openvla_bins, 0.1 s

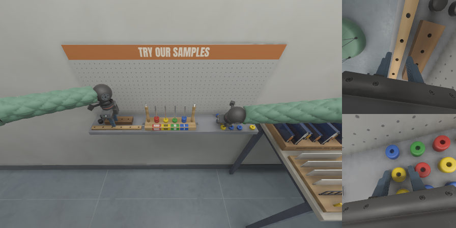R 321 46 887, 0 19 98, 100 0 0, 41. L -333 47 823, 0 72 70, 0 -70 72, 34. Base. Head 0 44. Camera 668, 0 -72 -70

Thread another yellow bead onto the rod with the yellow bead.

128 128 128 128 128 128 60 128 128 128 128 128 128 79 128 128 128 128 128
